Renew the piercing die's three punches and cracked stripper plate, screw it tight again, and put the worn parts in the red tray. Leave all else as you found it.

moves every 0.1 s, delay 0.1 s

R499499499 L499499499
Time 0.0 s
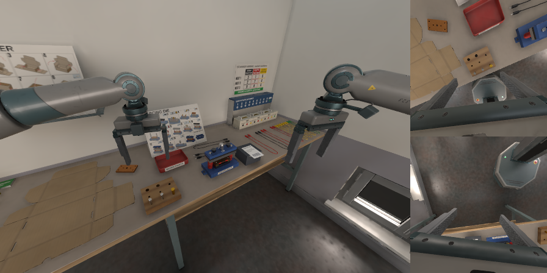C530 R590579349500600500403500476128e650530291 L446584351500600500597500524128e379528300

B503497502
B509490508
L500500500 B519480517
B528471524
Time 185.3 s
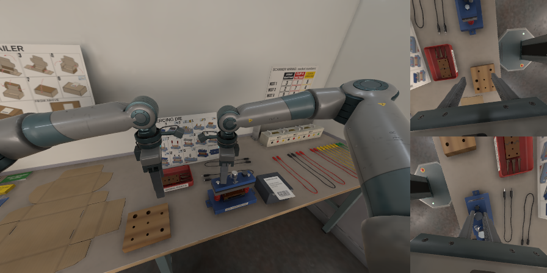C530 R518608350500600500527500596024e600523338 L461596332500600500529500404076e381540304

R499500498500576500500
R499500498500576500500e496486497
R499500498500576500500
R499500499500575500500
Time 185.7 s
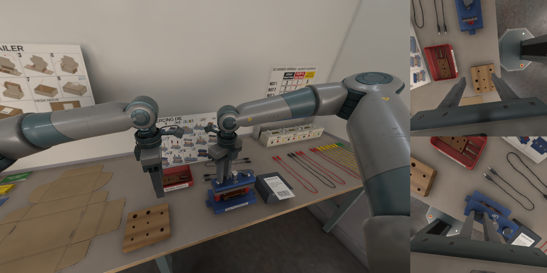C530 R518608350500600500590500545024e599519336 L461596332500600500529500404076e381540304

R499500499500575500500e494486497
R499500499500576500500
R499500498501576500500
R499500498501576500500e492485496
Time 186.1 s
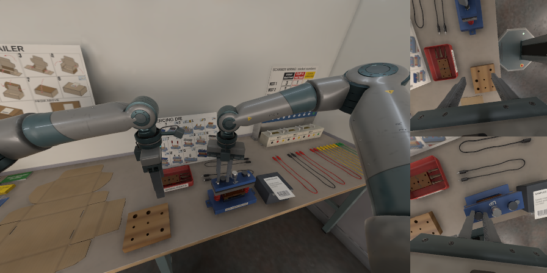C530 R518608350500600500593500463024e597514335 L461596332500600500529500404076e381540305

R499500499501575500500
R500500499500572500500e491484495
R500500499500552500500
R500500499500530500500
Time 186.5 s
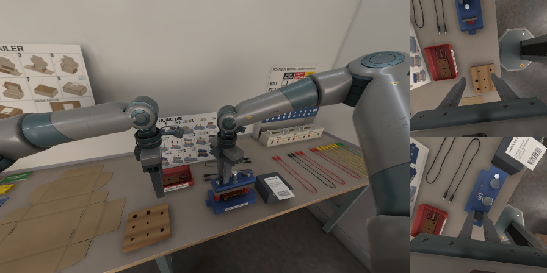C530 R518608350500600500541500409024e595509333 L461596332500600500529500404076e381540305

hold
hold
hold
hold
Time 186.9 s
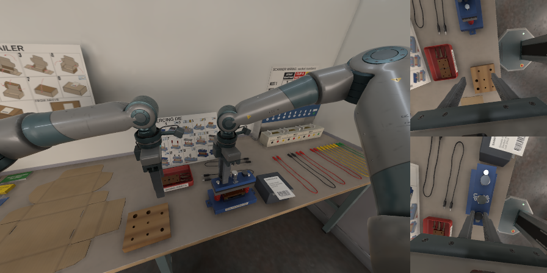C530 R518608350500600500531500405024e595508333 L461596332500600500529500404076e381539305

R499500498500477500510
R499500498500453500500
R499500499500435500500e506517507
R500499499500428500500
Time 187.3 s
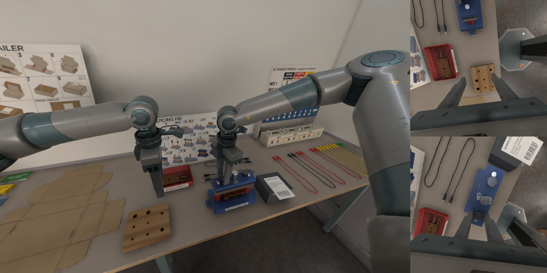C530 R518608350500600500564500423034e596511334 L461596332500600500529500404076e381539304

R500499499500426500500
R500499499500425500500e506517506
R500499499500424500500
R500499500500424500500e504515505
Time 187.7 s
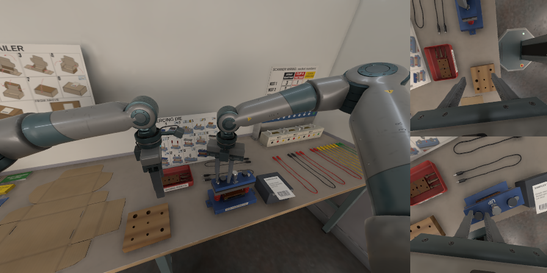C530 R518608350500600500600500495034e598516336 L461596332500600500529500404076e381540304

R500499499500424500500
R500499499500425500500e504513504
R500499499500425500500
R499499499500425500500
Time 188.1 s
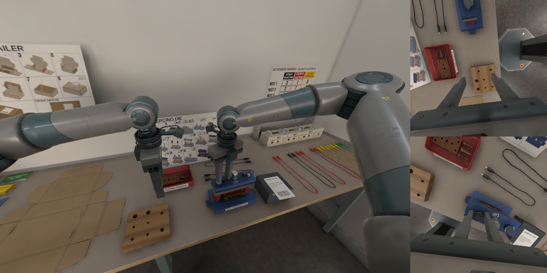C530 R518608350500600500571500571034e599520337 L461596332500600500529500404076e381540304

R499500499500425500500e502515505
R499500499500424500500
R500499499500424500500e503512503
R500499499500424500500
